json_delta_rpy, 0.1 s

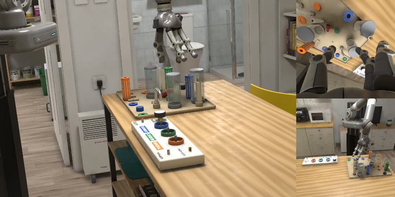R 562 295 203, 5 -3 -100, 86 -50 6, 64, tips 0 -44 185, 30 104 173, 0 43 187, -30 98 176. Base. Camera 951 -1618 534, -24 94 -25, 97 23 -7

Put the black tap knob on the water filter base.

{"arm": {"grip": 0.96, "thumb": {"thumb_x": 0.0, "thumb_y": -3.1, "thumb_z": -2.3}}}
